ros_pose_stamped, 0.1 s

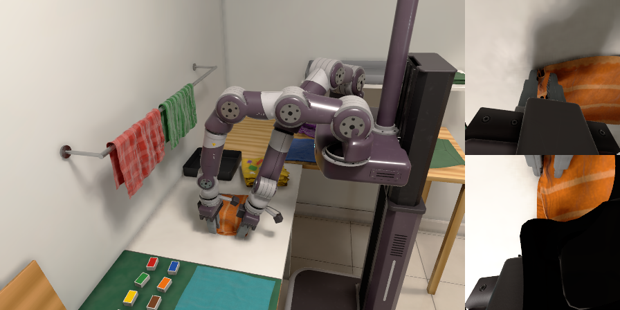R 374 209 778, 38 0 -93, 16 -98 7, 5. L 478 200 774, -1 -5 -100, -11 -99 6, 18. Base. Camera 128 1053 1565, 26 -84 -48, -96 -27 -5
right_pose: {position: {x: 0.3741, y: 0.2090, z: 0.7782}, orientation: {x: 0.977, y: 0.085, z: 0.192, w: 0.018}}
right_gripper: {position: 0.0051}
left_pose: {position: {x: 0.4781, y: 0.1997, z: 0.7741}, orientation: {x: 0.998, y: -0.055, z: -0.006, w: 0.028}}
left_gripper: {position: 0.0184}
base: {forward: 0.0000, left: 0.0000, turn_left: 0.000}

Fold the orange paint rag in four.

right_pose: {position: {x: 0.3742, y: 0.2085, z: 0.7766}, orientation: {x: 0.978, y: 0.085, z: 0.191, w: 0.017}}
right_gripper: {position: 0.0066}
left_pose: {position: {x: 0.4788, y: 0.1989, z: 0.7730}, orientation: {x: 0.998, y: -0.055, z: -0.007, w: 0.037}}
left_gripper: {position: 0.0114}
